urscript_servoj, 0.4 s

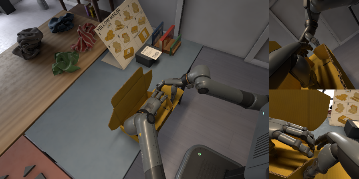R joints -13 12 -19 127 13 -62 40, 487 -114 45, 11 54 -83, 99 -15 4, 78, tips 17 0 125, 28 95 126, 6 93 126, -17 93 123. L joints 28 35 -41 104 92 -54 -54, 485 -42 41, 0 -43 -90, 2 90 -43, 96, tips 17 27 115, 31 -119 115, 6 -120 116, -19 -120 113. Torso joints 662. Base. Camera 328 303 794, 36 -42 -83, -84 -53 -10
servoj([-0.2245, 0.2113, -0.3384, 2.2239, 0.2294, -1.0758, 0.6972]) # right
rq_move(48) # right
set_thumb([0.017, 0.000, 0.125]) # right
set_index([0.028, 0.095, 0.126]) # right
set_middle([0.006, 0.093, 0.126]) # right
set_ring([-0.017, 0.093, 0.123]) # right
servoj([0.4904, 0.6140, -0.7093, 1.8100, 1.6003, -0.9397, -0.9387]) # left
rq_move(0) # left
set_thumb([0.017, 0.027, 0.115]) # left
set_index([0.031, -0.119, 0.115]) # left
set_middle([0.006, -0.120, 0.116]) # left
set_ring([-0.019, -0.120, 0.113]) # left
set_torso([0.662])
set_base([0.000, 0.000, 0.0000])

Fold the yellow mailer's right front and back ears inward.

servoj([-0.2178, 0.2188, -0.3544, 2.2147, 0.2121, -1.0668, 0.7182]) # right
rq_move(174) # right
set_thumb([0.017, 0.021, 0.124]) # right
set_index([0.025, 0.069, 0.125]) # right
set_middle([0.006, 0.064, 0.124]) # right
set_ring([-0.014, 0.062, 0.121]) # right
servoj([0.5620, 0.6064, -0.8174, 1.7971, 1.4425, -0.9554, -0.7909]) # left
set_thumb([0.017, 0.029, 0.114]) # left
set_index([0.030, -0.119, 0.115]) # left
set_middle([0.006, -0.120, 0.117]) # left
set_ring([-0.020, -0.120, 0.113]) # left
set_base([0.000, 0.000, -0.0008])
